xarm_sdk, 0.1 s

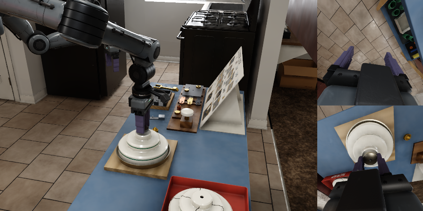R 452 -374 130, 0 0 -100, 73 68 0, 40. L 589 271 129, 0 0 -100, 0 -100 0, 94. Base. Camera 45 -1206 684, 44 78 -45, 87 -49 1
right.set_servo_cartesian([451.8, -373.8, 130.3, 179.8, -0.1, 132.9])
right.set_gripper_position(366)
left.set_servo_cartesian([588.9, 270.7, 128.8, -180.0, 0.0, 0.0])
left.set_gripper_position(850)
base.move(0.0, 0.0, 0.0)

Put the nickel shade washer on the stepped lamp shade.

right.set_servo_cartesian([451.9, -374.0, 124.4, 179.8, -0.1, 132.8])
right.set_gripper_position(275)
